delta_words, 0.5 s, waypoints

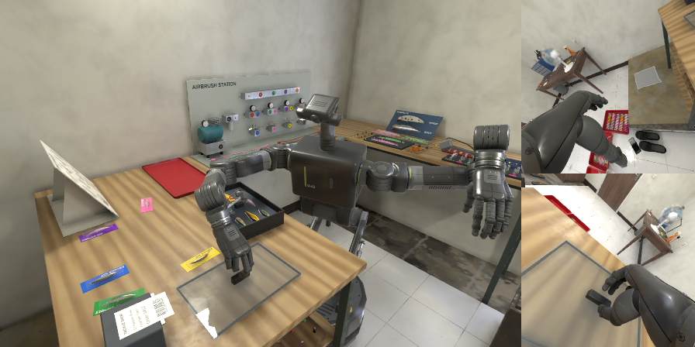R -61 572 621, 0 100 0, 67 0 -75, 26, tips 15 26 124, 23 67 125, 6 67 125, -10 40 66, -21 39 59. L 554 408 619, 0 100 0, 37 0 93, 96, tips 15 12 123, 21 -106 124, 4 -106 125, -13 -107 122, -28 -104 102. Base. Camera 625, 0 41 91, 100 0 0

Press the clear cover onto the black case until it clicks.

R right 3 down 27 near 1 tipaway 0 close 8t500504500i500496500m500496500r500501500l500500500 L right 0 tipaway 0 B500500500
